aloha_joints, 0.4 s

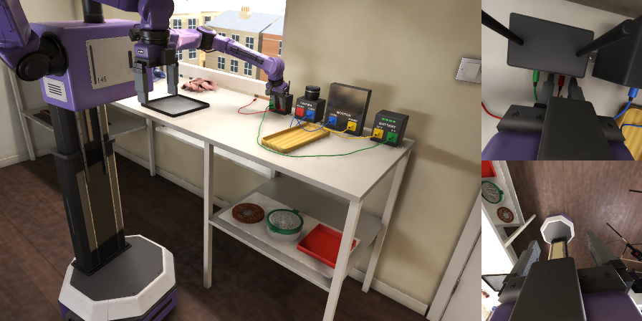R joints 152 29 43 106 -14 -89 74, 448 -137 294, 0 0 -100, 0 -100 0, 94. L joints 75 92 88 81 -87 -80 101, 405 711 53, 5 38 -92, 99 -13 0, 30. Torso joints 807. Base. Camera 1058 -755 537, -45 77 -45, 85 52 5
[1.309, 1.614, 1.538, 1.416, -1.518, -1.388, 1.763, 0.32, 2.660, 0.498, 0.754, 1.856, -0.250, -1.551, 1.287, 1.00, 0.807, 0.000, 0.000, 0.000]

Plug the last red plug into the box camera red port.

[1.345, 1.737, 1.578, 1.660, -1.482, -1.575, 1.992, 0.32, 2.660, 0.497, 0.755, 1.855, -0.250, -1.551, 1.287, 1.00, 0.807, 0.000, 0.000, 0.000]
